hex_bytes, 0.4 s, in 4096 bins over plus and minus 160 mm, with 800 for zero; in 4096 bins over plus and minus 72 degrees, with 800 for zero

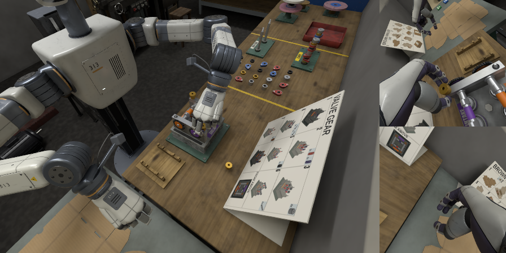R -169 520 113, 0 100 0, 83 0 -56, 24, tips 15 27 124, 23 66 126, 7 67 125, -9 40 66, -21 39 59. L 15 492 367, 0 100 1, 51 -1 86, 28, tips 14 -25 124, 23 -68 125, 6 -67 125, -10 -42 56, -22 -42 51. Camera 657, -5 80 60, 100 6 0

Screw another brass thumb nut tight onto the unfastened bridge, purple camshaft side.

7FE7FF800800800800BEF8008008008008008008008008008008008008008008008077FB804801806398B5180080080080080080080080080080181183880D81C847
